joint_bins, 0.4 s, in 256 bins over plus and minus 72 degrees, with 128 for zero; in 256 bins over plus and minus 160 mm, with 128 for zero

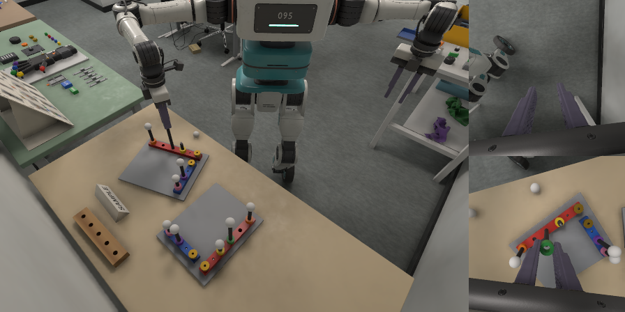R joints 89 77 -86 108 -89 93 -86, 406 -402 166, 0 0 -100, 89 45 0, 23. L joints 98 92 -82 126 -80 103 -2, 309 400 227, 0 0 -100, 60 80 0, 37. Torso joints 346. Base. Camera 1074 -139 804, -63 -2 -77, -3 100 0

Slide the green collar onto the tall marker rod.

126 128 127 128 127 125 128 42 128 128 128 128 128 128 128 75 128 128 128 128
